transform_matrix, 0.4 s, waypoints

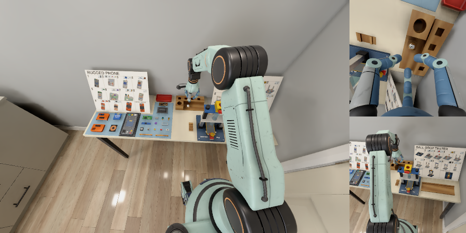R 586 28 127, -1 0 -100, 90 -43 -1, 32, tips 0 -24 146, 21 12 146, -21 12 147. Base. Camera 42 202 744, 54 -6 -84, -11 -99 0
matrix: 0.426 0.904 -0.012 0.586 0.904 -0.427 -0.005 0.028 -0.009 -0.009 -1.000 0.127; gripper: 0.032; thumb: 0.000 -0.024 0.146; index: 0.021 0.012 0.146; middle: -0.021 0.012 0.147
base: 0.000 0.000 0.000

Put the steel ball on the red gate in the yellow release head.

matrix: 0.455 0.890 0.000 0.601 0.890 -0.455 -0.008 0.033 -0.007 0.004 -1.000 0.032; index: 0.020 0.012 0.146; middle: -0.020 0.012 0.147
